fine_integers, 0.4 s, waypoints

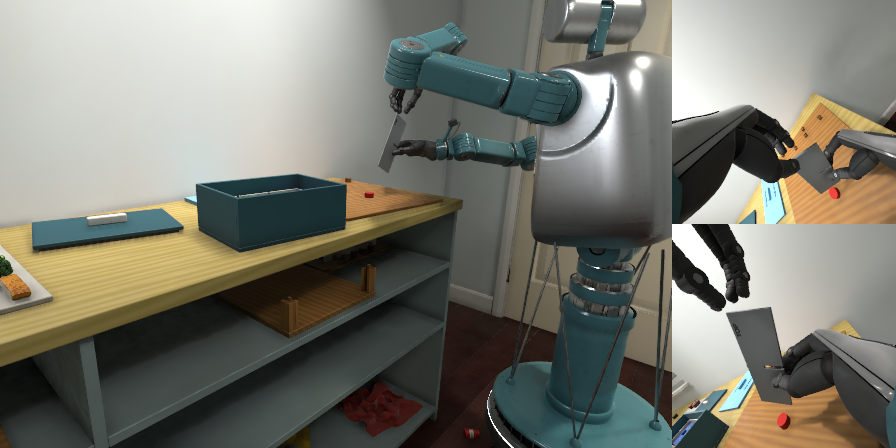R 518 276 936, -5 98 -17, 100 5 0, 0, tips 15 42 124, 24 54 125, 6 54 124. L 522 249 1064, 4 31 -95, -99 -10 -7, 17, tips 15 -31 124, 24 -63 125, 6 -63 125. Base. Camera -435 1174 1068, 78 -56 -27, -58 -81 2
51849,27603,93601,-12933,-13604,-10938,0,1513,4230,12351,2379,5371,12538,633,5420,12433,52191,24930,106401,-21457,19119,2598,1705,1519,-3090,12386,2402,-6298,12535,626,-6293,12511,0,0,0

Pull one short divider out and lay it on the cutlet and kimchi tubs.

51819,27614,93612,-12931,-13605,-10936,0,2413,8830,9051,1686,2761,11107,409,3157,10904,52228,24506,106227,-20900,18676,3543,1767,1520,-2985,12389,2396,-6386,12538,618,-6374,12518,1,0,1
